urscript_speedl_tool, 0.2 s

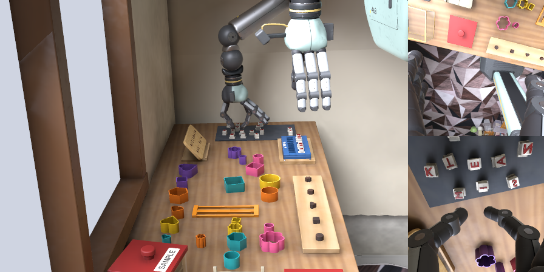R 85 663 1984, 6 100 0, 98 -6 -21, 20, tips 0 -20 145, 23 103 129, 0 18 147, -23 102 129. L 182 317 1127, 0 100 0, -8 0 100, 126, tips 0 76 145, 23 -74 147, 0 -74 147, -23 -74 147. Base. Camera 726, -2 33 94, 100 5 0

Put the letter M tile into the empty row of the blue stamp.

speedl(in_tool([0.051, -0.092, 0.049, 0.00, -0.01, 0.03]), a=5) # right
rq_move(215) # right
set_thumb([0.000, 0.000, 0.000]) # right
set_index([0.000, 0.000, 0.000]) # right
set_middle([0.000, 0.000, 0.000]) # right
set_ring([0.000, 0.000, 0.000]) # right
speedl(in_tool([0.001, 0.002, 0.000, 0.00, 0.00, 0.00]), a=5) # left
rq_move(0) # left
set_thumb([0.000, 0.000, 0.000]) # left
set_index([0.000, 0.000, 0.000]) # left
set_middle([0.000, 0.000, 0.000]) # left
set_ring([0.000, 0.000, 0.000]) # left
set_base([0.000, 0.000, 0.00])
